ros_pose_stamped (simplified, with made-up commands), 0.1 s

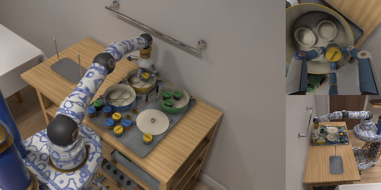R 723 118 51, 10 0 -99, 99 0 10, 47, tips 0 -31 146, 27 15 146, -28 16 146. Base. Camera -269 -582 1121, 57 41 -71, 62 -78 5
pose: {position: {x: 0.7226, y: 0.1184, z: 0.0510}, orientation: {x: 0.705, y: 0.707, z: 0.036, w: 0.035}}
gripper: {position: 0.0467}
thumb: {thumb_x: 0.0000, thumb_y: -0.0314, thumb_z: 0.1460}
index: {index_x: 0.0267, index_y: 0.0154, index_z: 0.1456}
middle: {middle_x: -0.0276, middle_y: 0.0157, middle_z: 0.1458}
base: {forward: 0.0000, left: 0.0000, turn_left: 0.000}

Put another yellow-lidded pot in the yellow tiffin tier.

pose: {position: {x: 0.7197, y: 0.1173, z: 0.0689}, orientation: {x: 0.707, y: 0.706, z: 0.036, w: 0.035}}
gripper: {position: 0.0499}
thumb: {thumb_x: 0.0000, thumb_y: -0.0327, thumb_z: 0.1460}
index: {index_x: 0.0282, index_y: 0.0165, index_z: 0.1459}
middle: {middle_x: -0.0285, middle_y: 0.0166, middle_z: 0.1468}
base: {forward: 0.0001, left: -0.0002, turn_left: 0.000}
